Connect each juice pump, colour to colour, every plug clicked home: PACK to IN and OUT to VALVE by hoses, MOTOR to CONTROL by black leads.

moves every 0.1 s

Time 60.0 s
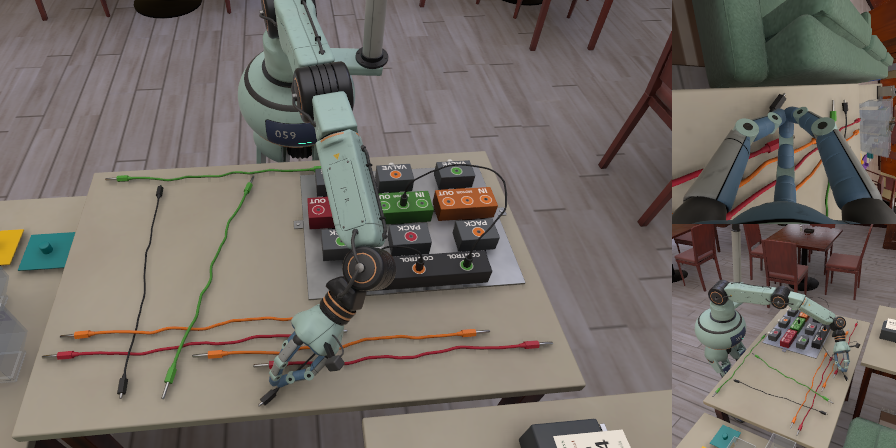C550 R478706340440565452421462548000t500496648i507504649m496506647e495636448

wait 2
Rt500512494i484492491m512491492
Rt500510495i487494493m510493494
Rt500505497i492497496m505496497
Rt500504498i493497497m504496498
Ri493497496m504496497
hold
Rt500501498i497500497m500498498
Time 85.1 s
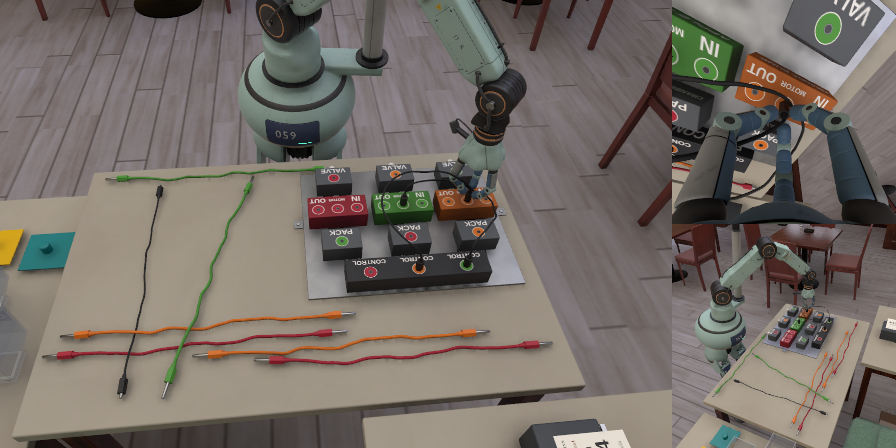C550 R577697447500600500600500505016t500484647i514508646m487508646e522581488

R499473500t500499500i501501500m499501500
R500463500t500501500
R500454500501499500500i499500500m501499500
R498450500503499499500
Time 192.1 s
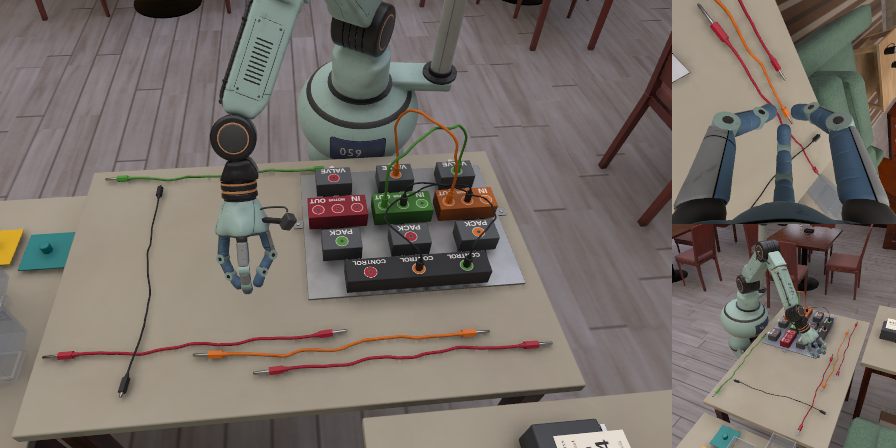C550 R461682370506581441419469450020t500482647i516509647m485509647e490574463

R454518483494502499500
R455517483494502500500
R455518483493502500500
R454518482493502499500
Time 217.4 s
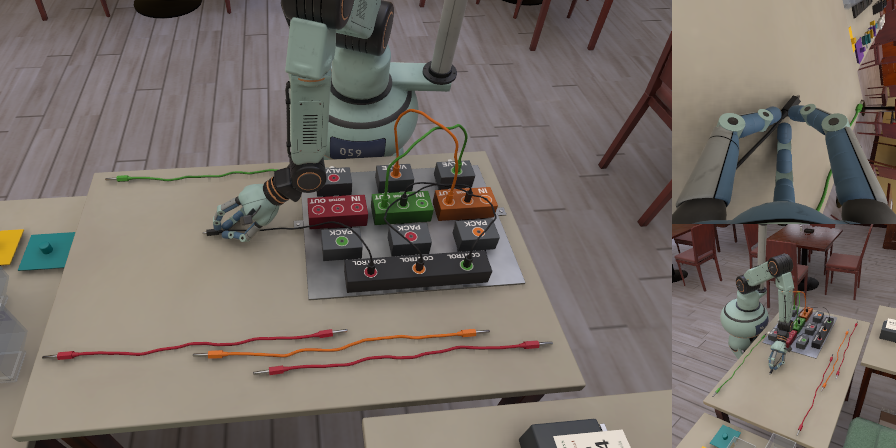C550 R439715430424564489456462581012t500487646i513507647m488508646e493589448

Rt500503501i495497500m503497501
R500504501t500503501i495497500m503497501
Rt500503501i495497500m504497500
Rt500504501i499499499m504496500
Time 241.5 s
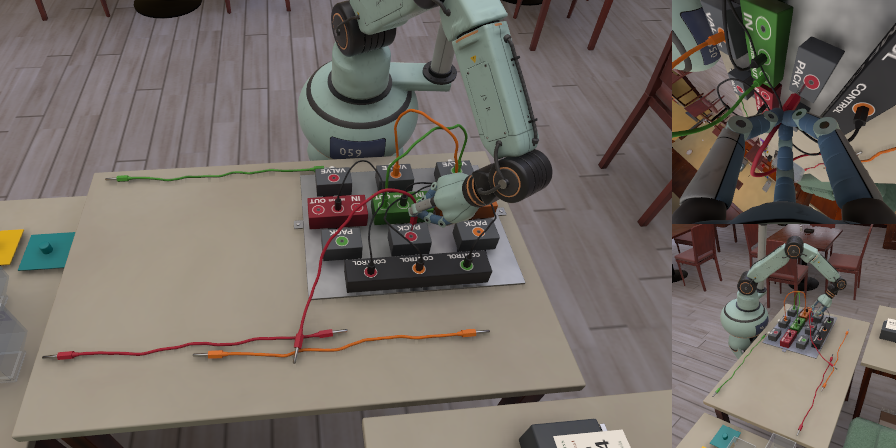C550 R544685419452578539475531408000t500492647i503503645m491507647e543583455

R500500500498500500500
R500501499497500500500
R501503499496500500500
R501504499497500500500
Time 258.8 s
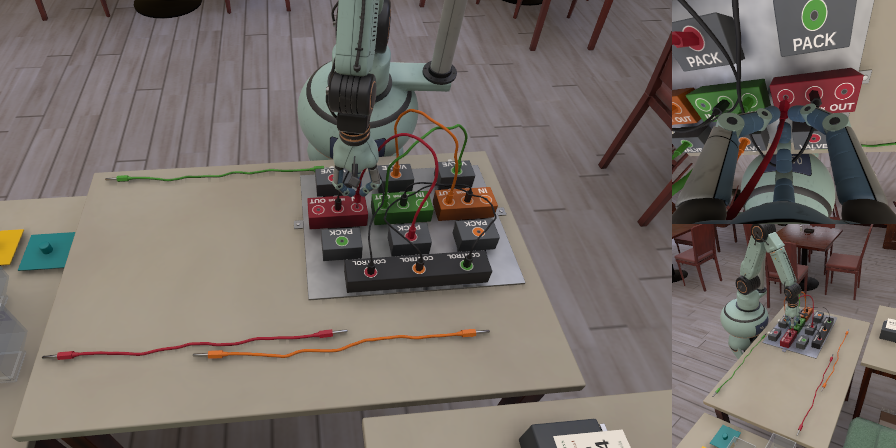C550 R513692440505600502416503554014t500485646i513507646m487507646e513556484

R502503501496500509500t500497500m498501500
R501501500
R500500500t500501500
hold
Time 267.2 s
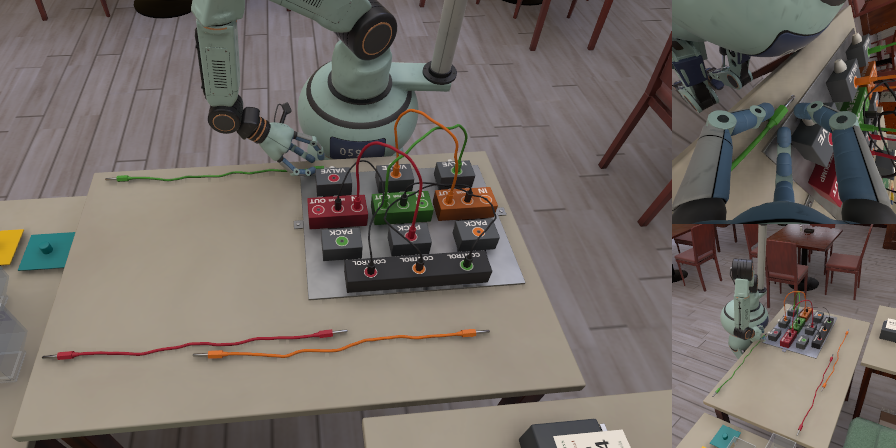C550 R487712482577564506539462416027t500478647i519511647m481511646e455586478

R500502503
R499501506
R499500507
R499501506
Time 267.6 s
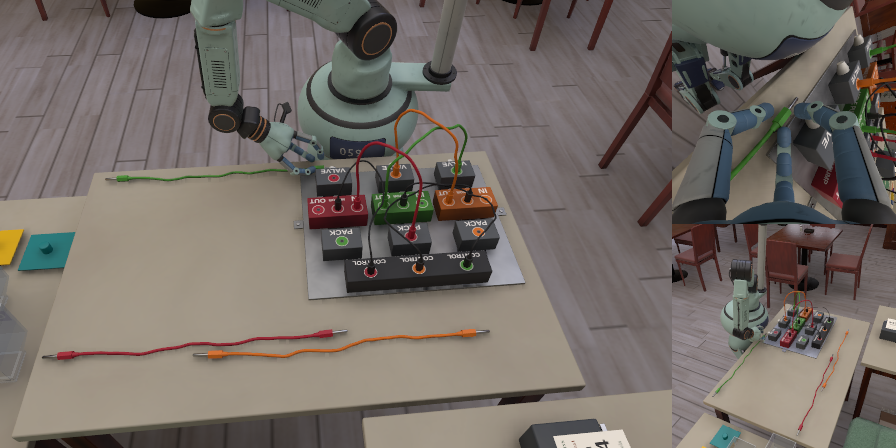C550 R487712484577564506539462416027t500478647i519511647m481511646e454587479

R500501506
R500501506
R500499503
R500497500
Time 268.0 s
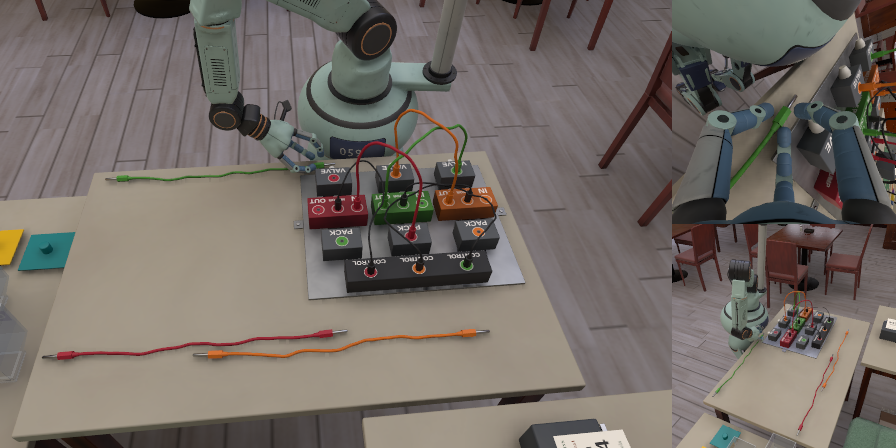C550 R487712486577564506539462416027t500478647i519511647m481511646e453587480

R500497498
hold
R500500500
hold
R499499500t500504500i497498500m503498500
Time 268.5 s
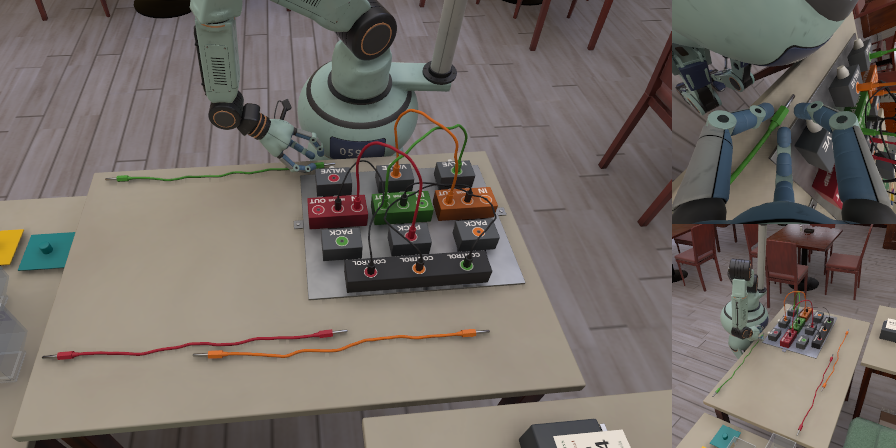C550 R487711486577564506539462416027t500478647i519511647m481511646e453586480

R493496498t500506498i493496497m506496497
R487494497t500503500i497498500m503498500
R484494497t500506497i492495496m508496496
R485496497t500500501i501500502m499501502
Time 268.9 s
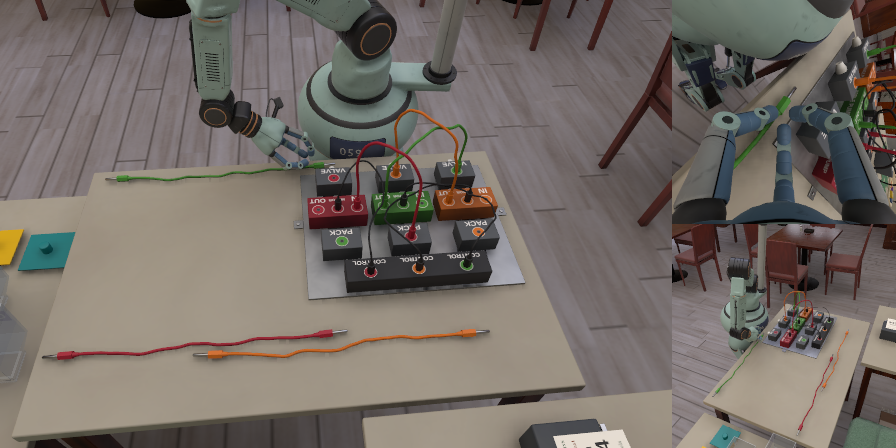C550 R481709485576564506539462416012t500485645i512507644m488507644e454585481

R491500497t500505498i493496497m506497497
R497503499t500497502i504502502m497502502
R500502500
hold
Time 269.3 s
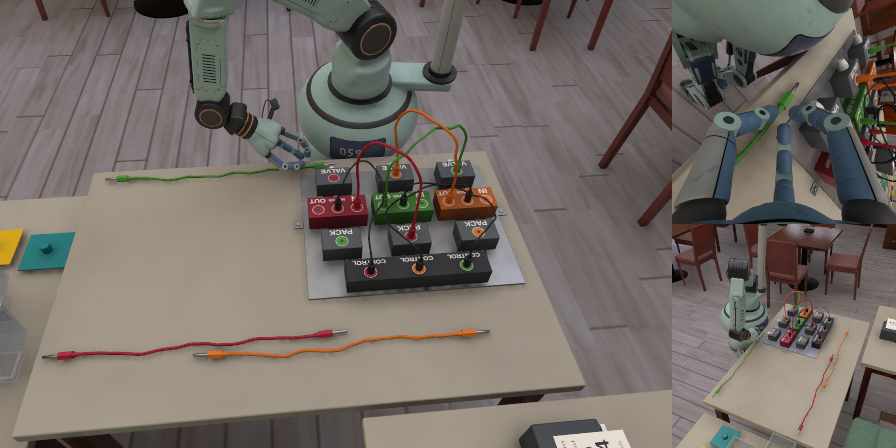C550 R480710484577564506539462416016t500483646i513507646m487508645e453586481

Rm498501501
hold
R501501500
R505504499500497500500
R509508499500493500500
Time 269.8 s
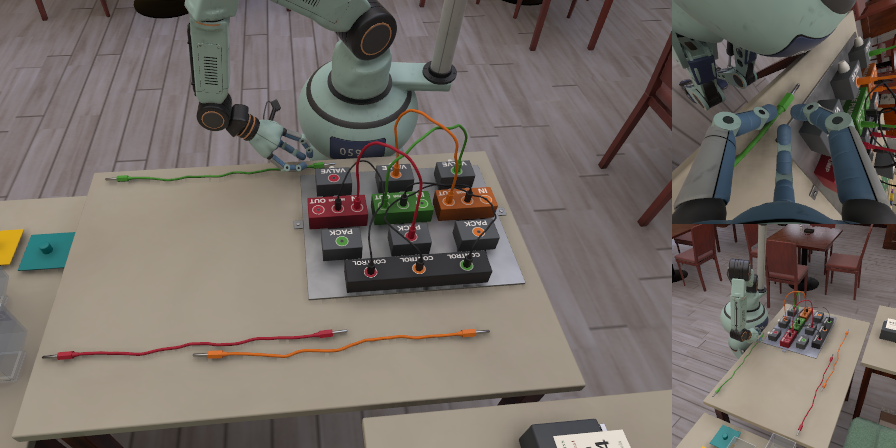C550 R481711484576564509541462417019t500482647i515509647m485509646e453586480

R508509499500493500500
R504509499500496500500
R501508499
R500506500
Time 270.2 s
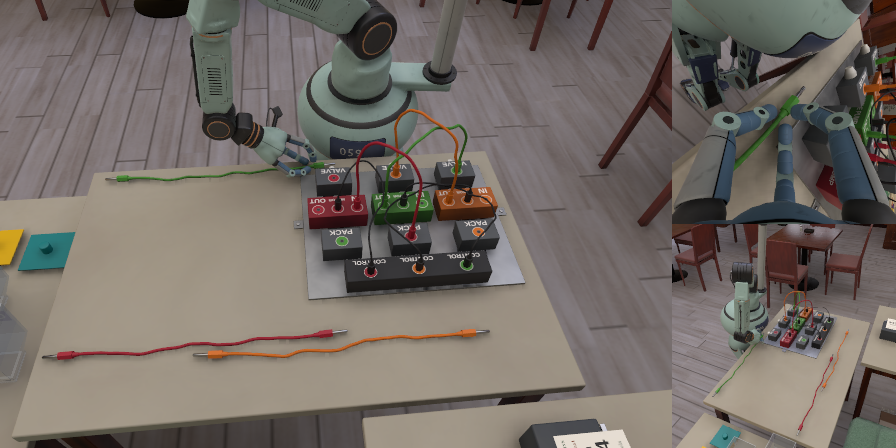C550 R483714484576564513546461420018t500483647i515509647m488510646e453589477

hold
R501503500t500499500m496498501
hold
Rm494497501
Rt500503501i496498500m499495501
R501503500m500496501
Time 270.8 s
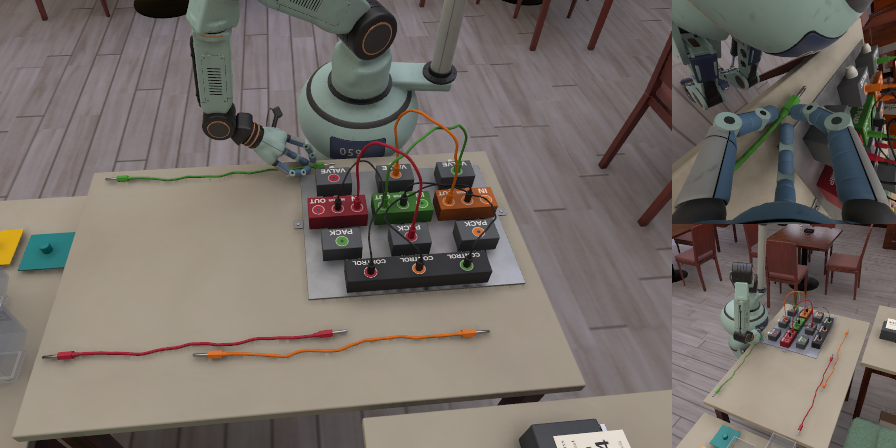C550 R483714484576564512546461420016t500484646i515508647m489510646e453589477

R501504500t500504500i495498500m501496501
R501505501t500505500i495497500m501495501
R501505501i496497500m501495501
Rt500503501i495497500m501495501
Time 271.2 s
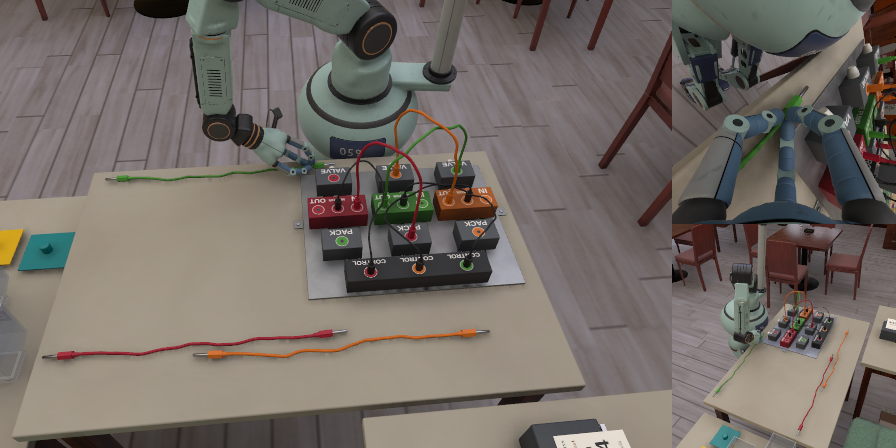C550 R483715484576564513546461420004t500492646i510506647m494508647e452590476

Rt500503501i499499499m502494500
Rt500504501m503494500
Rt500499500m504493499
R502499499t500503498i495497498m503493497
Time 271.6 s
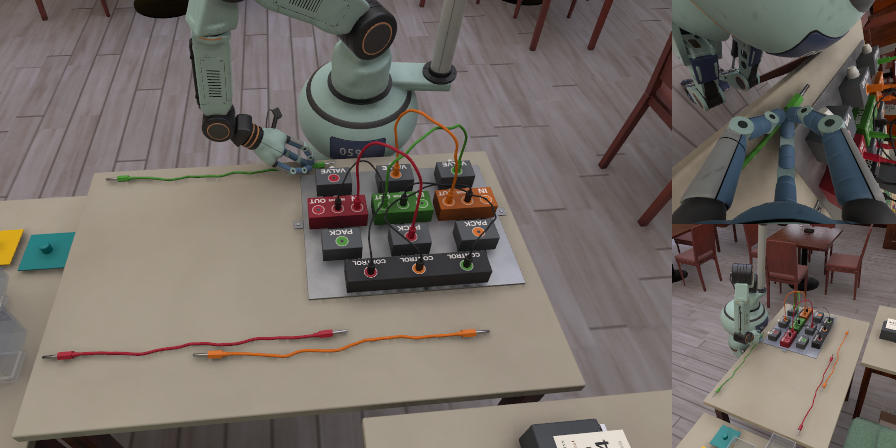C550 R483715484576564513546462420002t500493647i509505647m494508648e452591476

R502495499t500506497i491495496m508490494
R501491500i491495496
R500488501t500509496i491495495m510490493
R500484500
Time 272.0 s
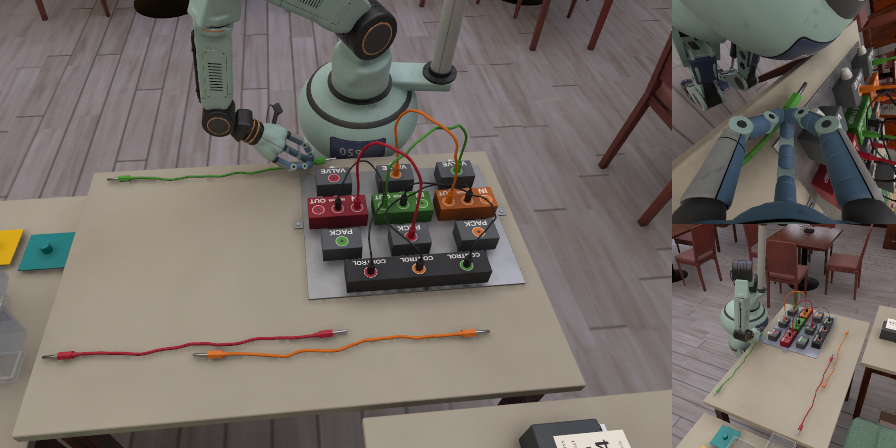C550 R483711484576564513546462420000t500493647i506504646m494508648e454587477

R500482500m510490492
R500488500500499500500
hold
hold
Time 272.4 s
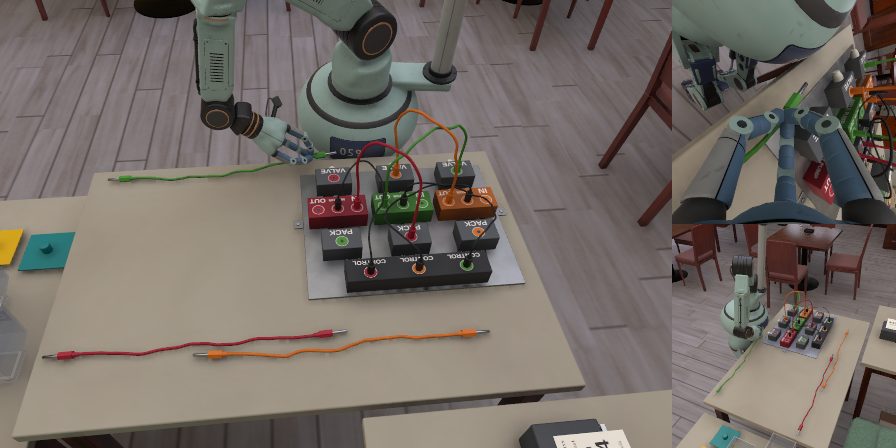C550 R483707484575564513547462420000t500493647i506504646m495508648e457583479

hold
hold
R498487496504505504500
R496473491507509510500
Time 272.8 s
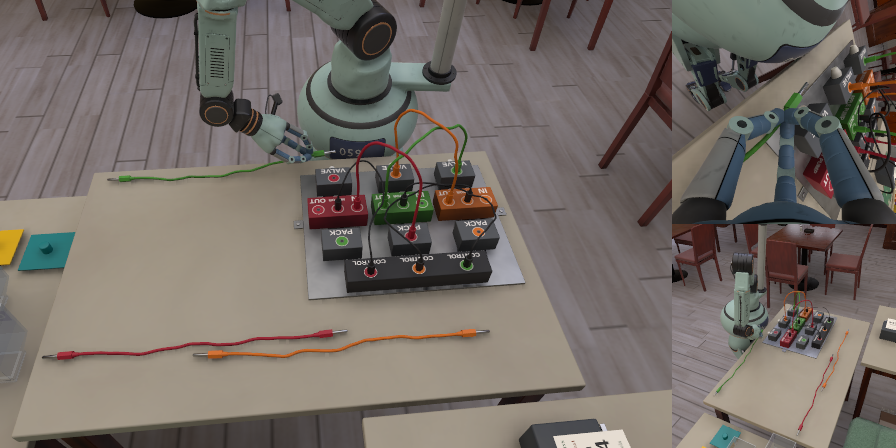C550 R482703483573567512544467416000t500493647i506504646m495508648e459581480

R496465487510513514500
R496464483513515516500
R495466476514516517500t500510495i490495494m511489492
R495470470514517518500t500509496i492495495m510490493
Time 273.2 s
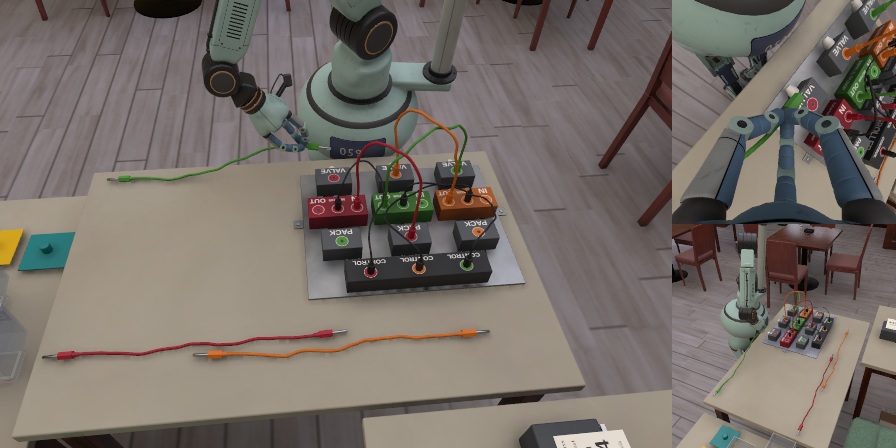C550 R480688474556582512529494404000t500493647i506504646m495508648e480563486

R496476467514517517500t500507497i494497497m508491495
R497482465513516516500
R497486464512516516500m508491494
R498488465512515515500i493496496
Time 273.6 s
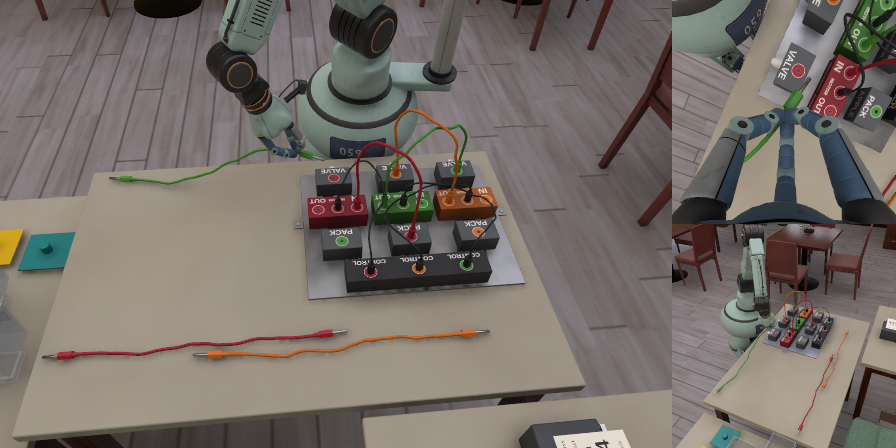C550 R478681459538591517504517402000t500493647i507504646m495508648e494558487

R500489465511515515500
R501490464511515515500
R503491464512515515500
R506493464512515516500
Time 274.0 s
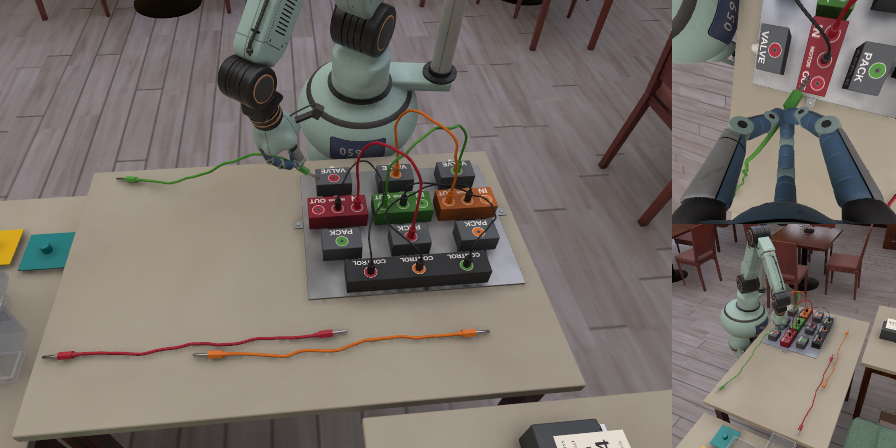C550 R479676444521594528477532408000t500493647i507503646m495508648e499559482

R510494462512516516500
R513495461513516517500
R516497459514517518500
R519499459514518519500
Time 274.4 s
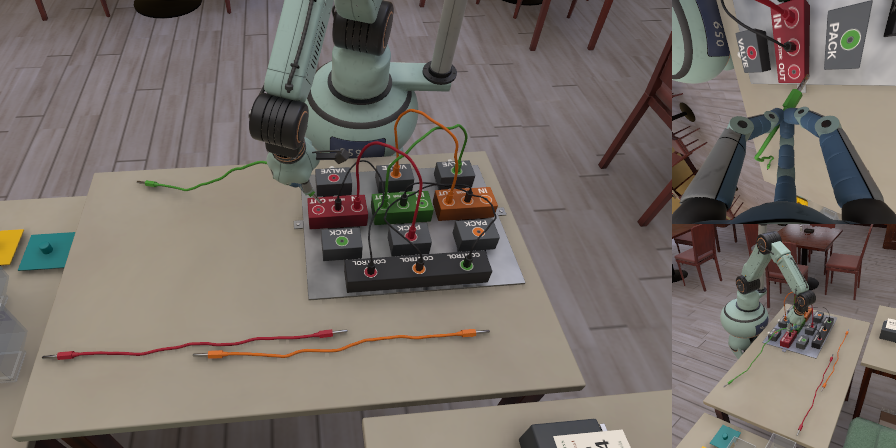C550 R485674427505590544447539425000t500493647i507503646m495508648e502566469

R526501461515519520500t500508496m508490494
R533504467515519520500t500509495i492496495m510490493
R535508478514517518500m509490493
R533511490512515516500t500508496i493497496m508491494
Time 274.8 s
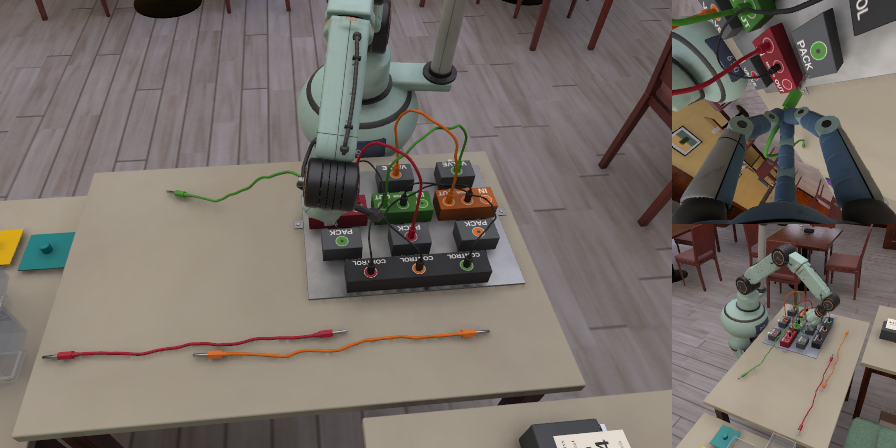C550 R497676415495579560422534448000t500493647i506503646m495508648e508581451

R527516496509512512500
R519519498505508507500
R510518499503504503500
R504515500501501501500
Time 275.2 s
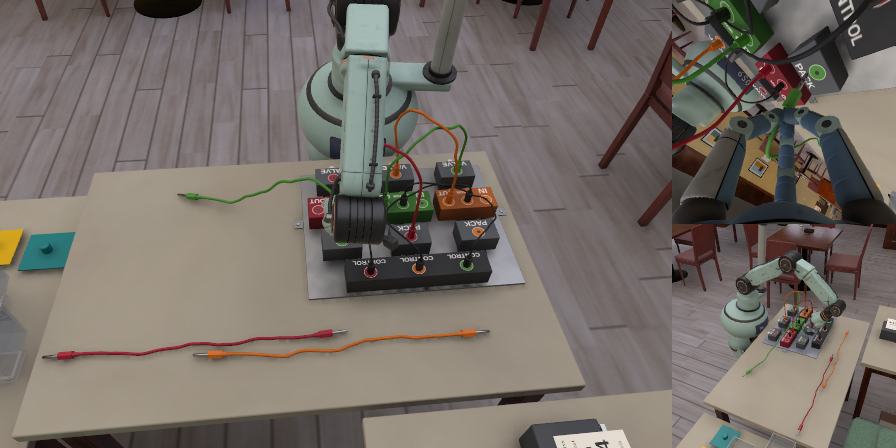C550 R505683414493572569412528462000t500493647i506503646m495508648e512591444

R501509500
hold
hold
hold
R500499499502500506500
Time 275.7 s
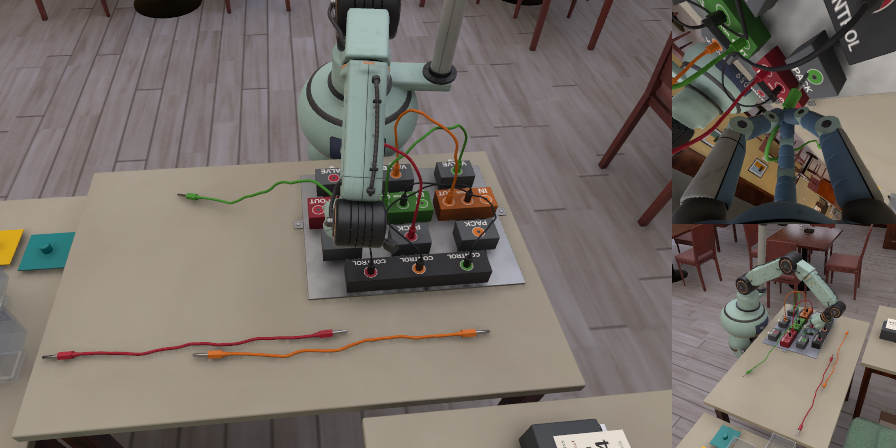C550 R506685414493572569412528462000t500493647i506503646m495508648e513592443

R501499498505500513500
R502500498506500515500
R501500498506500514500
R500502499504500509500
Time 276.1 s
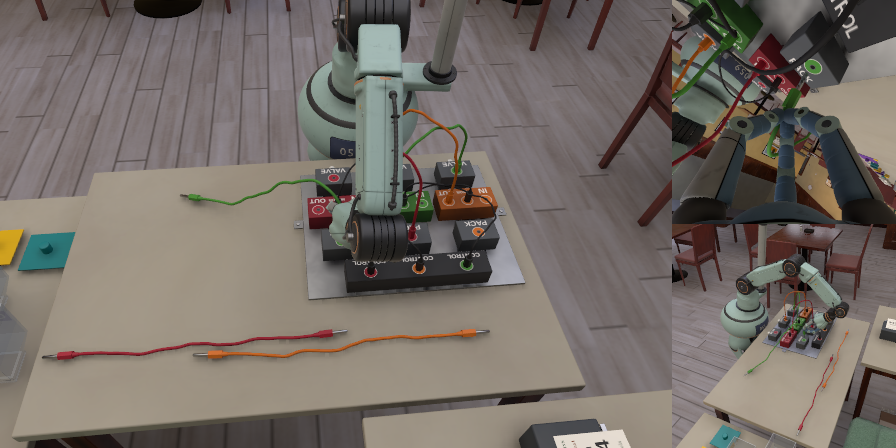C550 R506684413480564574408513464000t500493647i506503646m495508648e517597440

R500504500
R500503500
R500502500
hold
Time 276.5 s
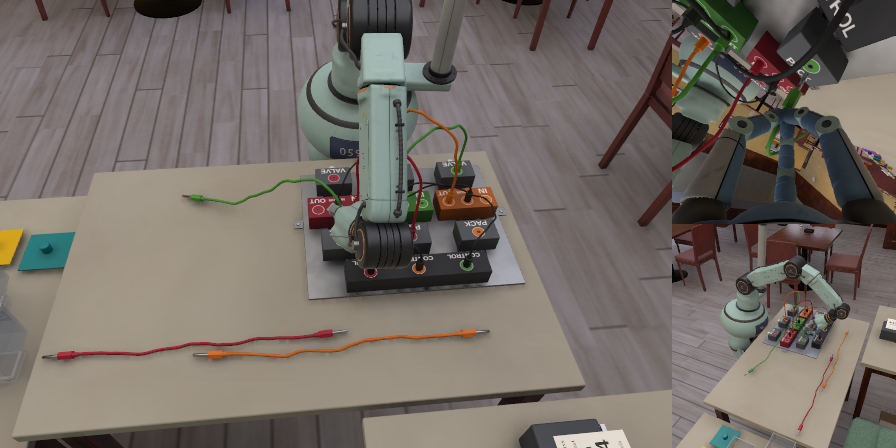C550 R506686413478562575407510464000t500493647i506503646m495508648e517599439

R500501500
hold
hold
R500502500
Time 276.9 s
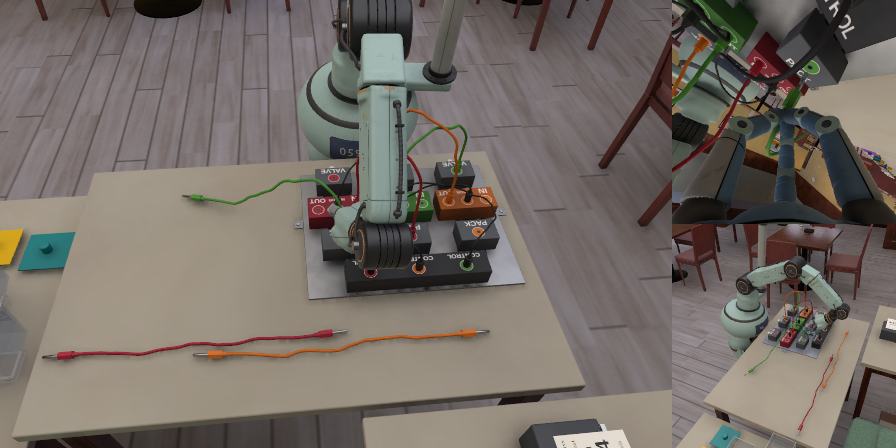C550 R506686413478562575407510464000t500493647i506503646m495508648e517599439

R501504500
R501505499
R500505499
R500504500
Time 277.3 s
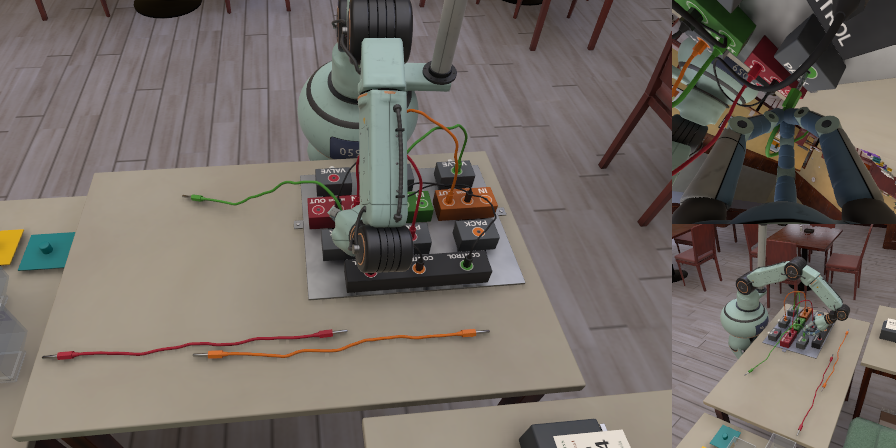C550 R506688413478562575407510464000t500493647i506503646m495508648e517601438

R500503500
R500503500
R500504500
R500504500
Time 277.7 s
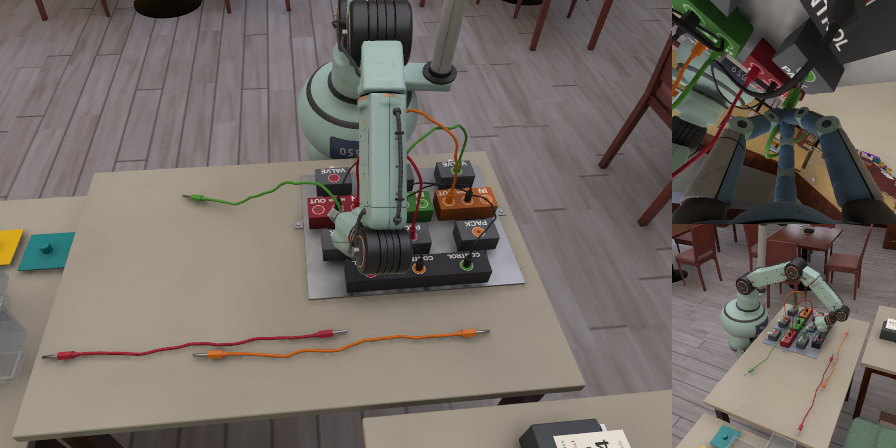C550 R506689413478562575407510464000t500493647i506503646m495508648e517602438

R500505500
R500505500
R500505500
hold
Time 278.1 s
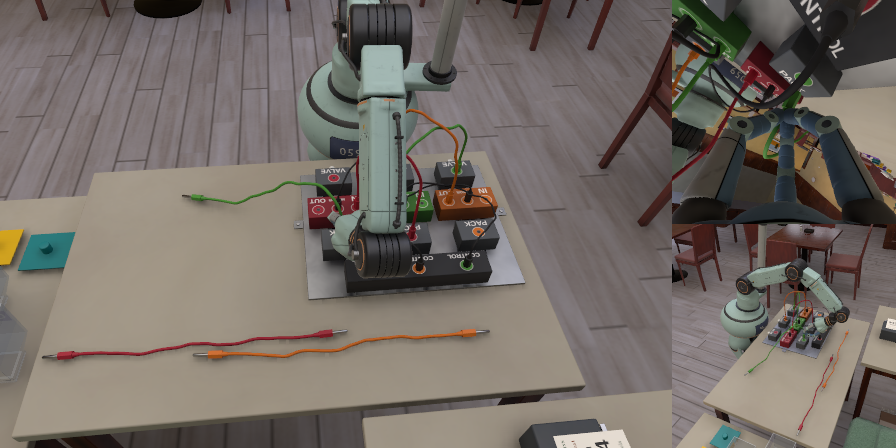C550 R506691413478562575407510464000t500493647i506503646m495508648e517603437

R500502500
hold
hold
hold
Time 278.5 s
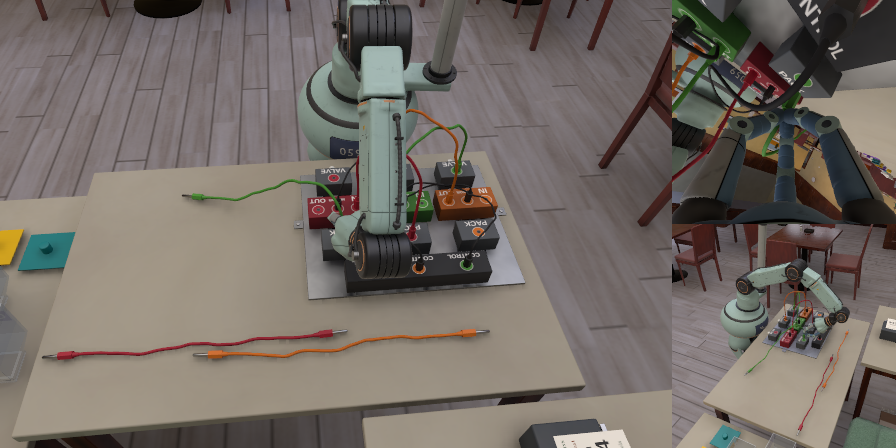C550 R506691413478562575407510464000t500493647i506503646m494508648e517603437

hold
hold
R500500501493500498500
R500499502486500496500t500505497i496498497m506493495
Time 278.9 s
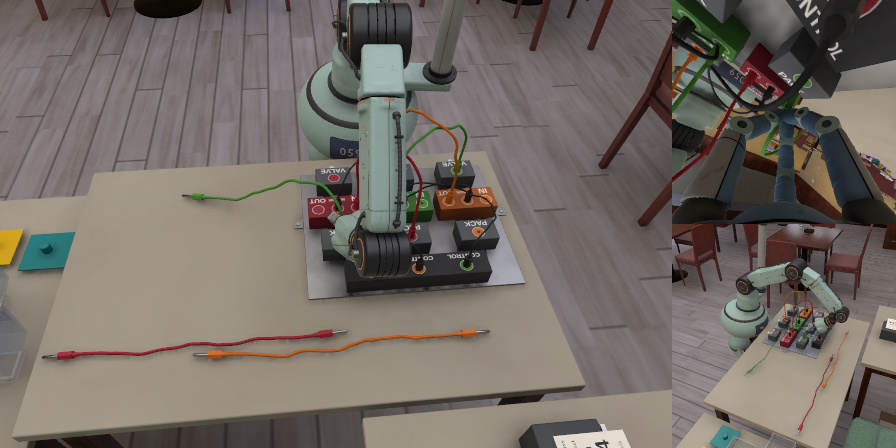C550 R506692413478565573407510463000t500493647i506503646m494507648e517600438

R499498503483500495500t500499498i501501499m499496497
R499498503483500495500t500493499i506504500m493500498
R499498503483500495500t500492500i507504501m492501499
R499498503484500495500t500492500m492501500
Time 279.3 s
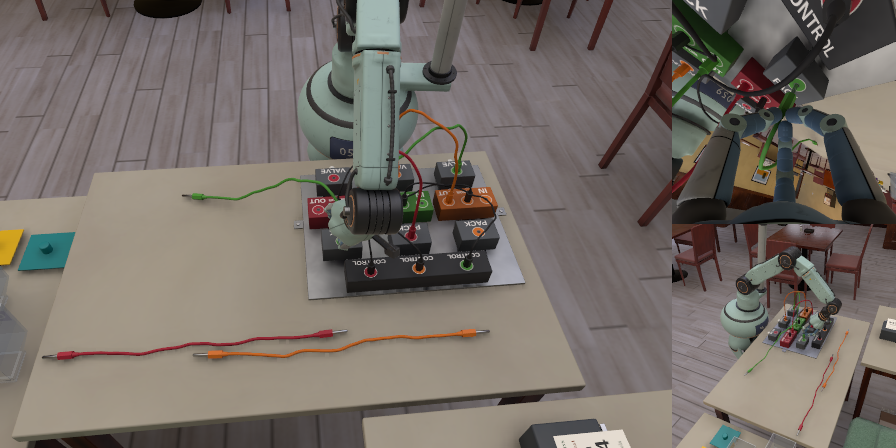C550 R506691414483581557408508461006t500489646i509505645m491507646e515585447

R499498503484500495500t500496500i503502501m493501501
R500498503483500495500t500499500
R499498503483500496500m500500501
R499499503484500496500m502500500
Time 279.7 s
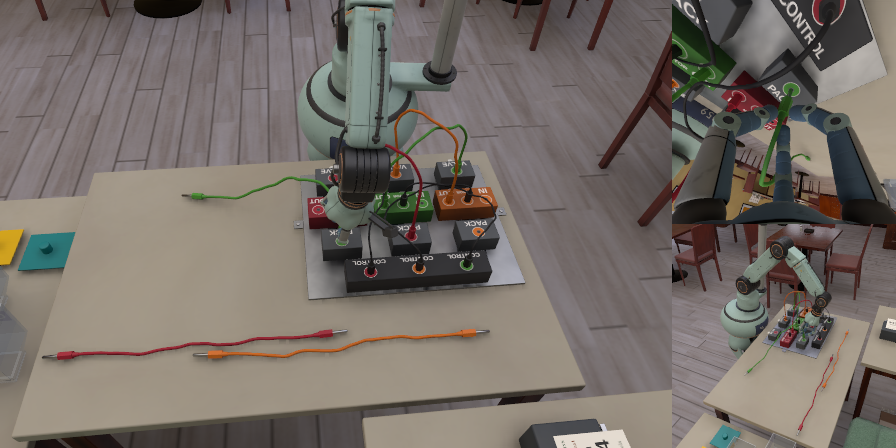C550 R505691415490594532409504460018t500483646i514508646m484508647e514574458

R500500503484500495500
R499501503484500495500
R499501503484500495500
R499501503485500495500
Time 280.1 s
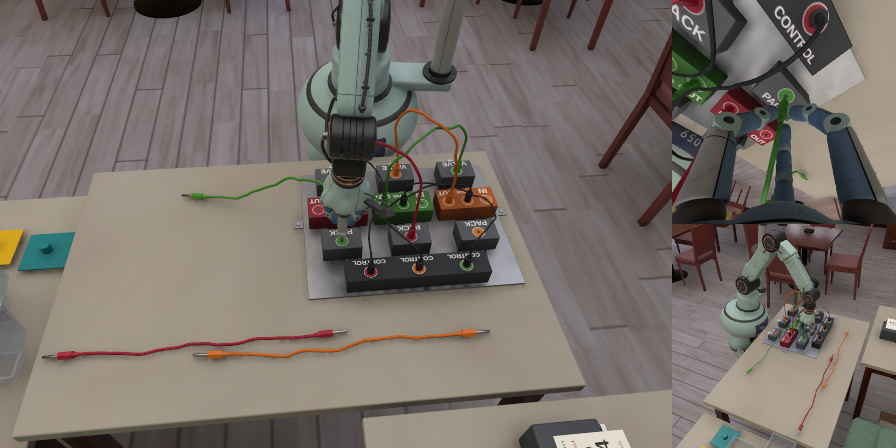C550 R505692415498600508409501459017t500483646i514508646m486508647e512565468

R499501502491500497500
R500500500497500499500
hold
hold
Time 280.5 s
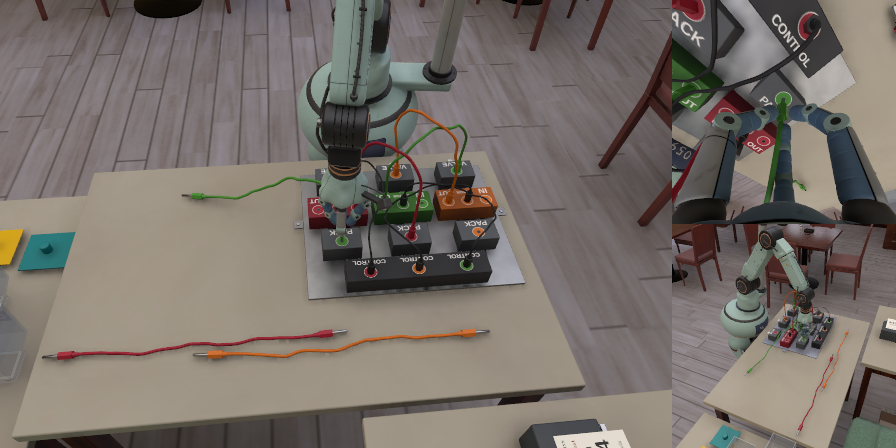C550 R505692415500600500409500459017t500483646i514508646m486508647e511563471

R499500502t500504500i496498500m504498500
R499501504
Rt500505500i496497500m504498500
Rt500505500i496497500m504497500
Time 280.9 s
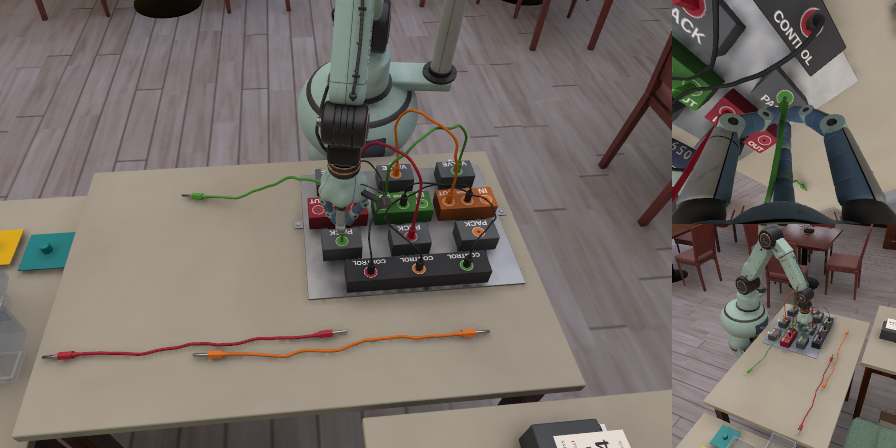C550 R505692416500600500409500459009t500488646i510506647m489507647e511563472

Rt500505500i496497500m505497500
R500501500t500499500i495497500m500500499
R500505500t500505498i494497497m507496496
R500510499t500514493i484491489m518490489
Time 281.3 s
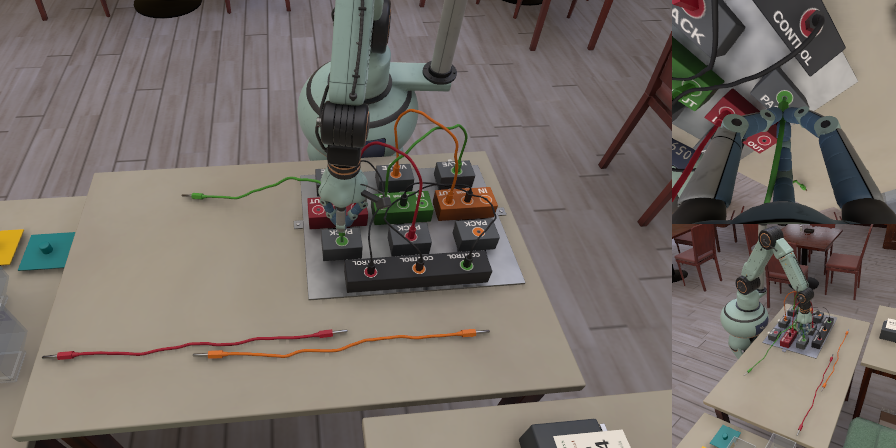C550 R505692416500600500409500459005t500489647i507503647m489506647e511563471

R500514499t500521488i477487482m527485482
R501516499t500522487i475485480m528484479
R500516500
R500519500
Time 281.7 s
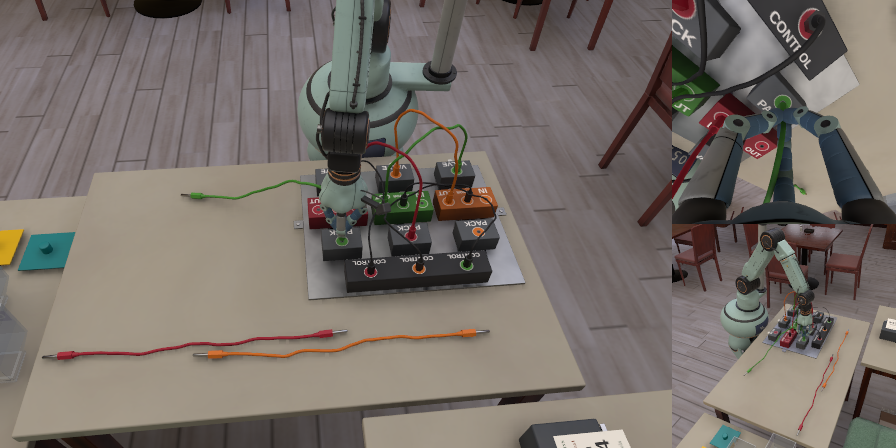C550 R505696415500600500409500459002t500491646i506502646m490506646e511565469

R500521500i475487480
R500518501
R500518501
hold
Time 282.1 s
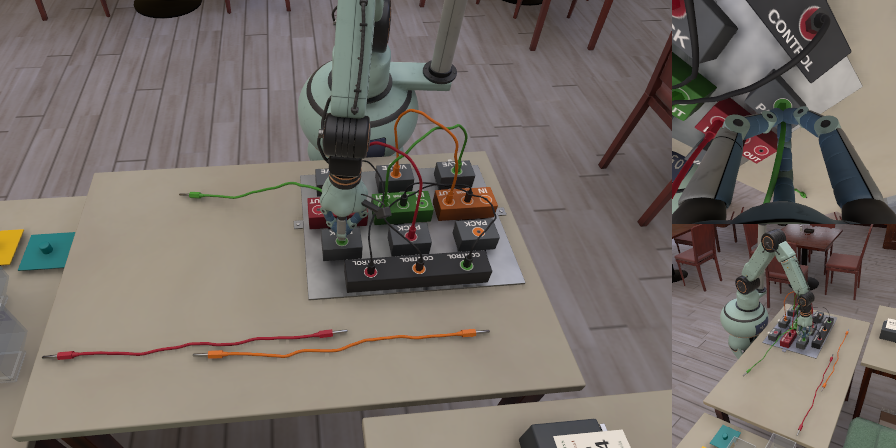C550 R505698415499600499409499459002t500491646i506502646m490506646e511566467

hold
hold
R499512501t500518489i478488483m525485483
R499507501t500508495i489495492m514491492
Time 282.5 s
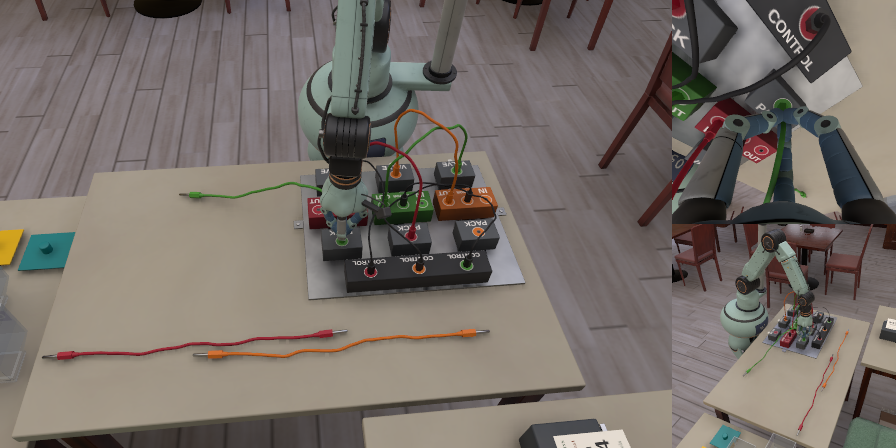C550 R505698415499600500409499459002t500491646i506502646m490506646e511566467

R499503501t500496499i504503499m500499498
R500498501500496499500t500492500i509507501m494503500
R500491500500480500500t500491501i509508502m493503501
R500483500500467500500t500494501m494503501
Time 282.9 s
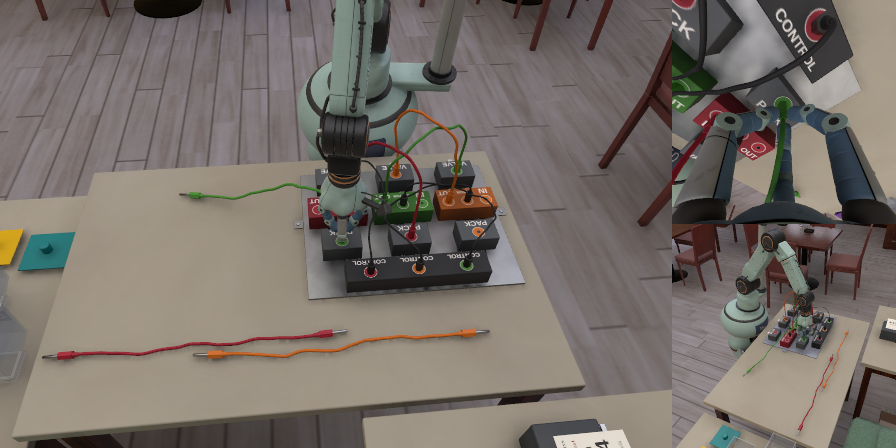C550 R505696415500600500415500448016t500484646i513508646m486508646e511565469

R500473500500475500500t500498501i502502501m498501501
R500464500
R500459499497500499500t500501500i499499500
R501459499494504498500
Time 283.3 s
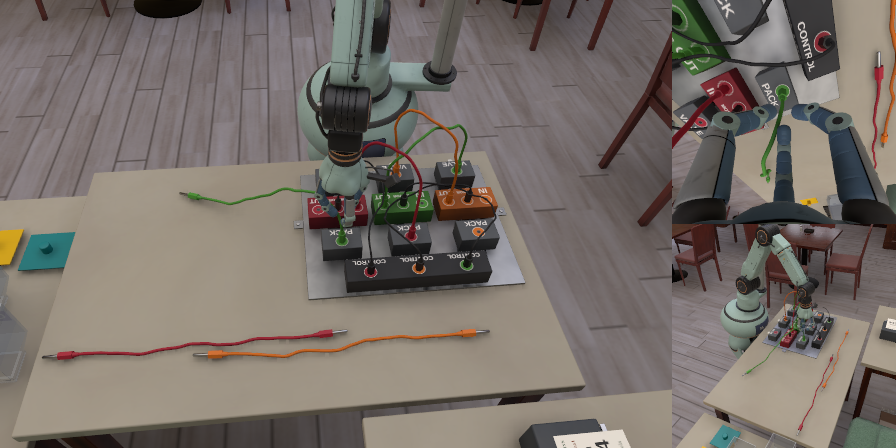C550 R505681415500600498428499431021t500482647i516509647m484509647e512559479

R500464499489509497500
R498469498485513497500
R490477500483518496500
R480484503482523495500
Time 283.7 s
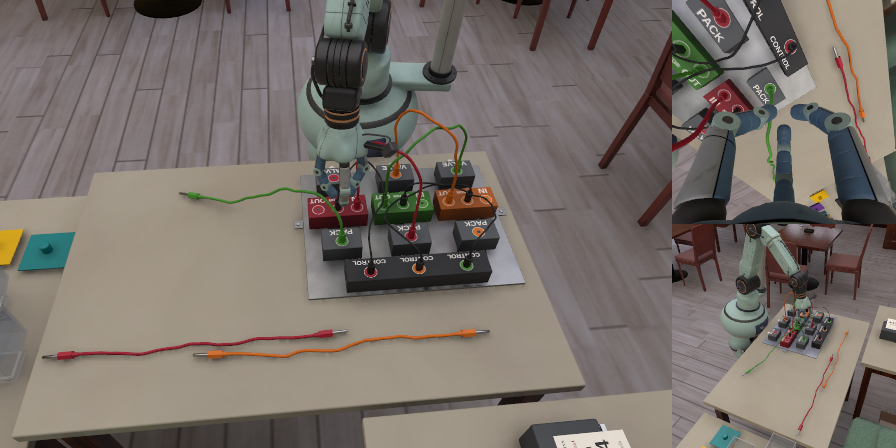C550 R505669414503598480418491443020t500482647i515509647m484509647e513552495

R471497505484527496500
R467507505487528497500
R463512506489529498500
R460514508489529499500
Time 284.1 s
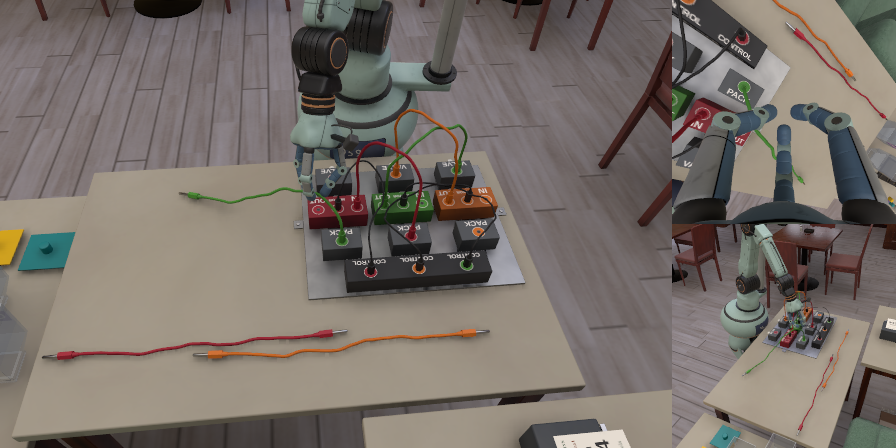C550 R492668415496591459402488483020t500482647i515509647m484509647e513551501

R458517511490529500500
R456520515493530502500
R456523519494529503500
R457523522496527505500
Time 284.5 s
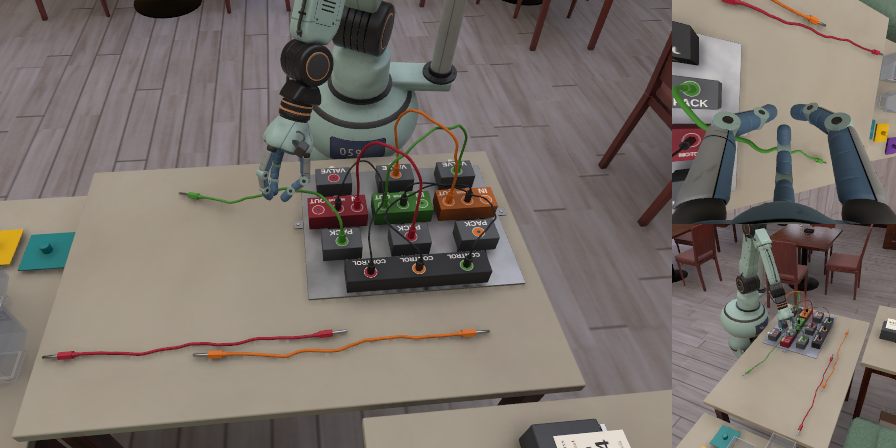C550 R470676421473584454406488533020t500482647i515509647m484509647e509552495

R458523525497526506500
R460523528499525506500
R462521530500524507500
R464521532501524508500
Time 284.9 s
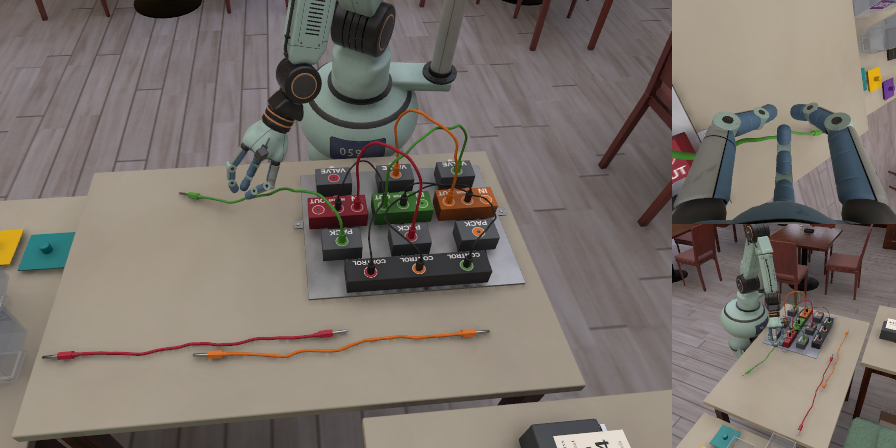C550 R452685433450580466427482566020t500482647i515509647m484509647e503557486

R466521533502523509500
R467521533503522510500
R468521533504521511500
R470522531505520511500
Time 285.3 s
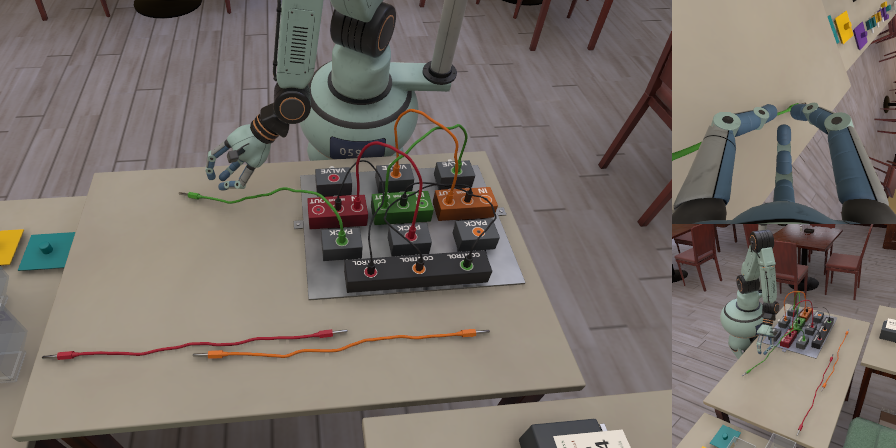C550 R438692447434574485452473584020t500482647i515509647m484509647e494565474

R475524524506517510500
R481524516505512507500
R489522508503506504500
R496517502
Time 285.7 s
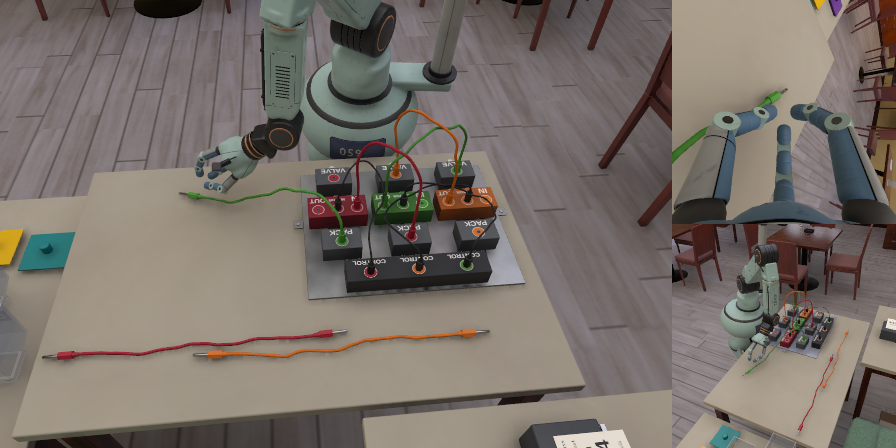C550 R427703457424565507476462589020t500482647i515509647m484509647e486577462

R500509500
R500503500500500500500
hold
hold
